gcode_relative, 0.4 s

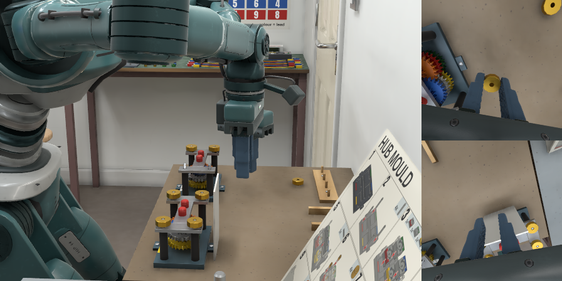R 370 -224 151, 0 0 -100, -29 -96 0, 21. L 404 36 67, 1 0 -100, 77 -64 1, 23. Base. Camera 248 -1188 485, 6 96 -28, 100 -7 -1

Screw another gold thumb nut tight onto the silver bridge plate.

T2 G91 G1 X-44.3 Y-12.0 Z33.9 A0.0 B0.3 C43.4 S0.2
